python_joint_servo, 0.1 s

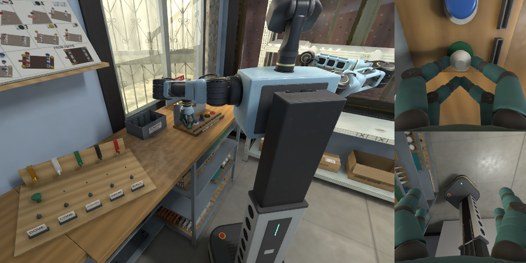R joints 121 84 -110 132 -80 96 1, 347 -301 271, 0 0 -100, -68 -73 0, 112, tips 19 -66 131, 19 66 131, -19 66 131, -19 -66 131. L joints 78 53 -100 84 -96 70 -103, 511 306 61, 0 0 -100, -72 -69 0, 24, tips 19 20 130, 19 -20 130, -19 -5 131, -19 5 131. Torso joints 825. Base. Camera -593 416 676, 84 -13 -52, -16 -99 0
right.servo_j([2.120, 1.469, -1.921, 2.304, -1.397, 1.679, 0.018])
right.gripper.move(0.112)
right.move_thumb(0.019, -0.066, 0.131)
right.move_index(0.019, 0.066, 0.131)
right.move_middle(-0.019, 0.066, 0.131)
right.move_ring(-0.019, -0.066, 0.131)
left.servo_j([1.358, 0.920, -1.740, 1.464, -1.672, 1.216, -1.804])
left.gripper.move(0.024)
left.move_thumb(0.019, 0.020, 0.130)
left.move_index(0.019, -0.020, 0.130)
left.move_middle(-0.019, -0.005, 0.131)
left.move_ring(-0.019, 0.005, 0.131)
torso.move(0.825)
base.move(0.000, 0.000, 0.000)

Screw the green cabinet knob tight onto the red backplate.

right.servo_j([2.120, 1.468, -1.921, 2.303, -1.398, 1.679, 0.017])
left.servo_j([1.356, 0.908, -1.737, 1.440, -1.665, 1.218, -2.021])
left.gripper.move(0.009)
left.move_thumb(0.019, -0.004, 0.119)
left.move_index(0.019, 0.018, 0.109)
left.move_middle(-0.019, 0.031, 0.102)
left.move_ring(-0.019, -0.031, 0.102)
